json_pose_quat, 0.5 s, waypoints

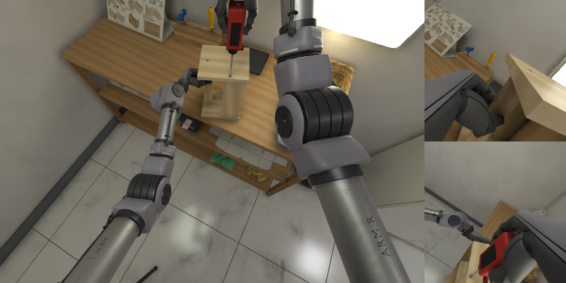R 681 -56 1226, -10 4 -99, 43 90 -1, 38, tips 3 18 123, 22 67 125, 5 74 126, -13 77 122, -32 65 110. L 764 20 955, 25 -88 -41, -96 -27 -1, 9, tips 15 -34 124, 21 -57 125, 5 -59 125, -12 -63 121, -29 -53 109. Base. Head 0 66. Camera 219 0 1545, 41 0 -91, 0 -100 0
{"right": {"position": [0.681, -0.056, 1.226], "rotation": [0.052, -0.222, -0.974, -0.009], "gripper": 0.038, "thumb": [0.003, 0.018, 0.123], "index": [0.022, 0.067, 0.125], "middle": [0.005, 0.074, 0.126], "ring": [-0.013, 0.077, 0.122], "little": [-0.032, 0.065, 0.110]}, "left": {"position": [0.764, 0.020, 0.955], "rotation": [0.327, 0.667, -0.508, 0.436], "gripper": 0.009, "thumb": [0.015, -0.034, 0.124], "index": [0.021, -0.057, 0.125], "middle": [0.005, -0.059, 0.125], "ring": [-0.012, -0.063, 0.121], "little": [-0.029, -0.053, 0.109]}, "base": [0.000, 0.000, 0.000], "head": [0.000, 1.150]}

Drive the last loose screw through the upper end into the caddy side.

{"right": {"position": [0.682, -0.058, 1.227], "rotation": [0.052, -0.162, -0.985, -0.006], "gripper": 0.022, "thumb": [0.010, 0.031, 0.122], "index": [0.022, 0.064, 0.124], "middle": [0.005, 0.066, 0.124], "ring": [-0.014, 0.075, 0.121], "little": [-0.031, 0.065, 0.110]}, "left": {"position": [0.765, 0.019, 0.955], "rotation": [0.326, 0.671, -0.503, 0.436], "gripper": 0.000, "thumb": [0.024, -0.074, 0.102], "index": [0.019, -0.031, 0.112], "middle": [0.005, -0.041, 0.113], "ring": [-0.012, -0.054, 0.118], "little": [-0.029, -0.054, 0.109]}}
